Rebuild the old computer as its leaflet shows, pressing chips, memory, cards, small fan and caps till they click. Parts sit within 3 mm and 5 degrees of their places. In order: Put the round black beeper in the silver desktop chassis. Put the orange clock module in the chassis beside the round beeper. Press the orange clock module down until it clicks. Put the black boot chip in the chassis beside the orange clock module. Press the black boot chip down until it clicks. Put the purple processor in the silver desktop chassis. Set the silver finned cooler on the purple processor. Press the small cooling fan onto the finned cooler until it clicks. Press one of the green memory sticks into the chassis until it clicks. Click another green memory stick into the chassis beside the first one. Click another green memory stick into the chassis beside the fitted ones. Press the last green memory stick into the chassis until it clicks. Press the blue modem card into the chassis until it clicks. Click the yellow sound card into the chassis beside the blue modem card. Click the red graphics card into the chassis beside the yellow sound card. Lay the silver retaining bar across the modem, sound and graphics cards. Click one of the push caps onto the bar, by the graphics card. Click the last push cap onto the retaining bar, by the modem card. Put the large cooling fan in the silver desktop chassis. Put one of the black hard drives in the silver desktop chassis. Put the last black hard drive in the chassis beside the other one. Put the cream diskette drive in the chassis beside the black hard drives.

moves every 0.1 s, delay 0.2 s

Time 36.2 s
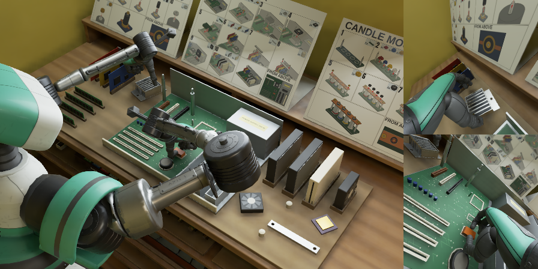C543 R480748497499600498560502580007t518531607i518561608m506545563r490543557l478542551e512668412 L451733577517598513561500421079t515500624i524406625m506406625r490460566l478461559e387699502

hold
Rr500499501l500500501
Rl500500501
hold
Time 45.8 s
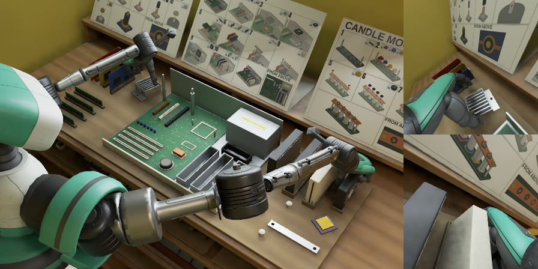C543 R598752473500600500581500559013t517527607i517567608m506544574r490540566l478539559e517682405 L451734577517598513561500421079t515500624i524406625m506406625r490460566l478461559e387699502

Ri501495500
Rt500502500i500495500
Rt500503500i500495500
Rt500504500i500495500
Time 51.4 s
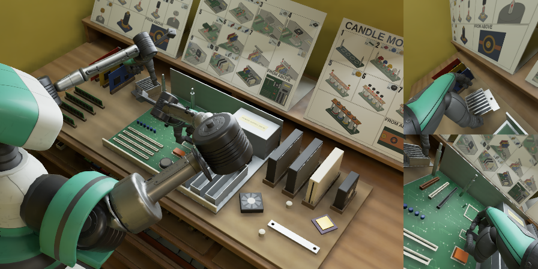C543 R485743507499600499561502579004t517533607i518558608m506545562r490543556l478542550e507661417 L451734577517598513561500421079t515500624i524406625m506406625r490460566l478461559e387699502

hold
R500500500
hold
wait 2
R500500500
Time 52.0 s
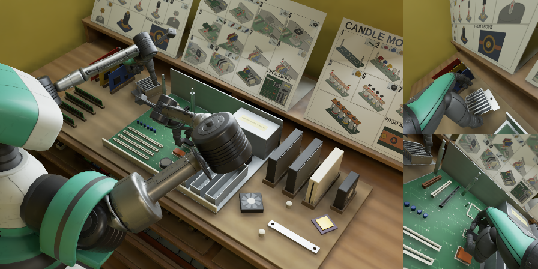C543 R485746508499600499561502579004t517533607i518558608m506545562r490543556l478542550e507662419 L451734577517598513561500421079t515500624i524406625m506406625r490460566l478461559e387699502

R501501501501500500500
R501503501
R501505501
R500506500
R500506500
R500505499
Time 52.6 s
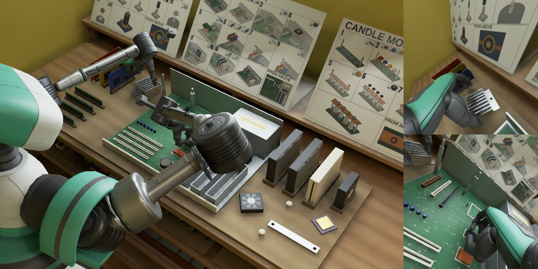C543 R485747508499600500561501579004t517533607i518558608m506545562r490543556l478542550e507662419 L451734577517598513561500421079t515500624i524406625m506406625r490460566l478461559e387699502

R500504500
R500500500
hold
hold
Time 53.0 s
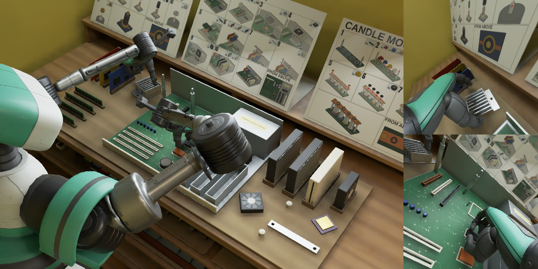C543 R485749508499600500561501579004t517533607i518558608m506545562r490543556l478542550e507663420 L451733576517598513561500421079t515500624i524406625m506406625r490460566l478461559e387699502

hold
hold
hold
Rt500507496i501493496
Rt500502499i500498499
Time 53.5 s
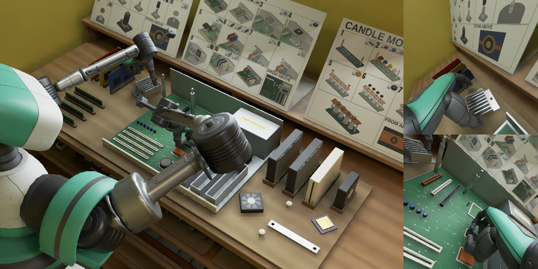C543 R485749508499600500561501579004t517533607i518558609m506545562r490543556l478542550e507663420 L451733577517598513561500421079t515500624i524406625m506406625r490460566l478461559e387699502

Rt500499500i500501500
R500500499t500498500i500502500
Rt500497501i500503500
Rt500496500i499506500m500499503r500498502l500499502
Rt500498499m500499506r500499504l500499503
Rr500499503
Rm500500505
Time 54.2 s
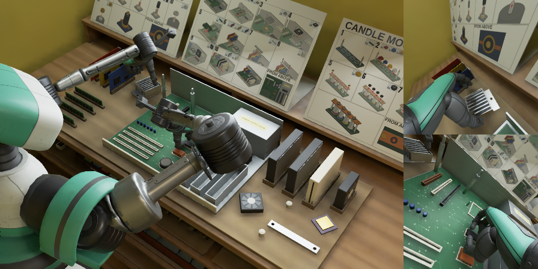C543 R485749508499600500561501579008t517530607i518562609m506545563r490543556l478542551e507663420 L451734577517598513561500421079t515500624i524406625m506406625r490460566l478461559e387699502

R500499500r500500502l500500502
hold
R499498500i500500499
R499496500m500500502r500500502l500500502
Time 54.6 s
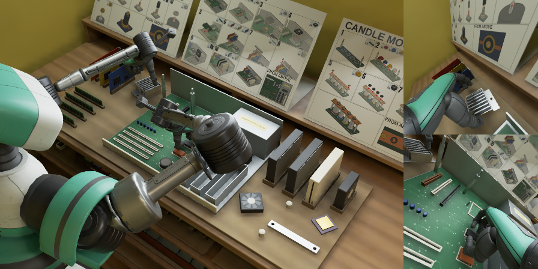C543 R485749508499600500561501579011t517529606i517565609m506544570r490542559l478541554e507663420 L451734577517598513561500421079t515500624i524406625m506406625r490460566l478461559e387699502

R499489500t500501500m500500503
R502484501501500499500m500500503r500500502l501498503
R508489504503500497500r500500502l501498503
R512498507505500495500t500496500i500504500m500500501r500500502
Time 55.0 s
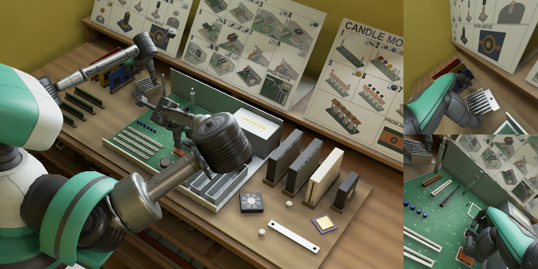C543 R485748508499600500561501579011t517529606i517565608m506544571r490542562l478541556e507662419 L451734577517598513561500421079t515500624i524406625m506406625r490460566l478461559e387699502

R511505507505500495500t500495500m500500501
R508505505504500497500r500499501
R504503502r500499501
R501500501501500499500
